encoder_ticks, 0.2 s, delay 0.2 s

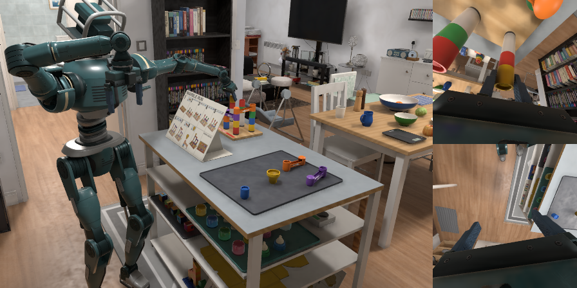R joints 130 39 -106 93 -59 98 -128, 443 -187 431, 0 0 -100, 0 100 0, 110. L joints 76 99 -109 37 106 -43 23, 132 917 170, 6 51 -86, -99 12 1, 35. Torso joints 473. Base. Camera 1402 -973 779, -55 75 -38, 80 60 1
3526,2493,838,3110,1375,3165,593,110,2908,3169,806,2467,3257,1555,2311,35,473,0,0,2048

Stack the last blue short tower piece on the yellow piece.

3526,2493,838,3110,1375,3166,593,110,2908,3168,805,2465,3258,1556,2312,57,473,0,0,2048
